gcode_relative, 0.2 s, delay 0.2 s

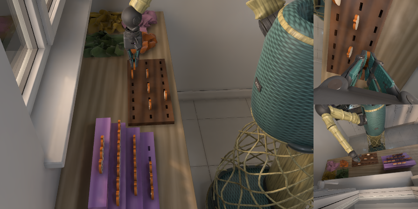R 653 -359 131, 0 -1 -100, 100 -2 0, 7. Camera 669 877 1026, -7 -72 -69, -100 9 1

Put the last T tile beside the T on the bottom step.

G91 G1 X-2.9 Y48.6 Z-1.6 A0.0 B0.0 C0.0 S0.5
